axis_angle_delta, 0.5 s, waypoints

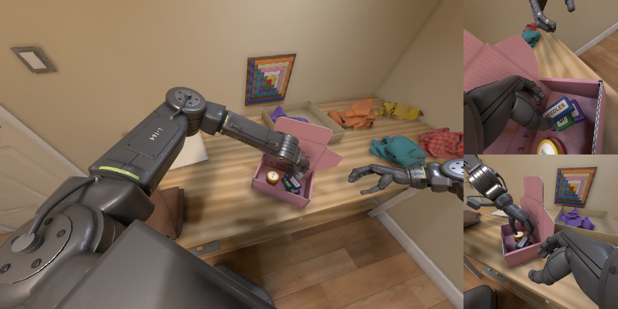R 541 -213 952, -46 44 -77, 69 72 0, 34, tips 13 16 104, 18 63 105, 3 63 105, -11 63 102, -23 65 92. L 546 -31 892, 1 -1 -100, -80 60 -1, 40, tips 13 -13 105, 20 -65 105, 5 -66 105, -8 -34 55, -18 -33 50. Base. Head 27 48. Camera 125 34 1392, 59 30 -74, 45 -89 0

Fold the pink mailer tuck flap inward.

right position: 0.0 0.1 0.0; rotation: -0.94 -0.32 -0.10 0.1; thumb: 0.0 0.0 0.0; index: 0.0 0.0 0.0; middle: 0.0 -0.1 0.0; ring: 0.0 -0.1 0.0; little: -0.1 0.0 0.0
left position: -1.2 6.1 8.6; rotation: -0.37 -0.16 0.91 24.9; gripper: 4.0; thumb: 0.0 0.0 -0.1; index: 0.0 0.0 0.0; middle: 0.0 0.0 0.0; ring: 0.0 0.0 -0.1; little: 0.0 0.0 0.0
base: 0.0 0.0 0.0
